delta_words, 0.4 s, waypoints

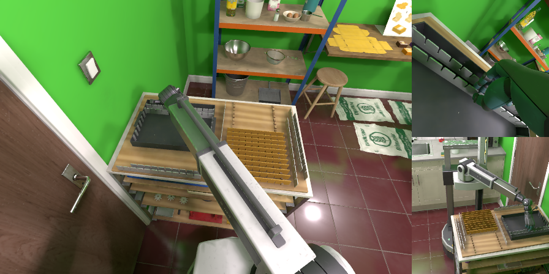R -138 739 714, 3 100 0, 14 0 99, 7, tips 15 37 122, 24 59 122, 6 59 123, -9 30 73, -18 31 64. Base. Head 10 53. Camera 1669, 0 80 60, 100 0 0

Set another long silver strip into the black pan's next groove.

R up 17 tipaway 0 open 5t500498500i500503501m500502500r500501505l500500505 B500500500
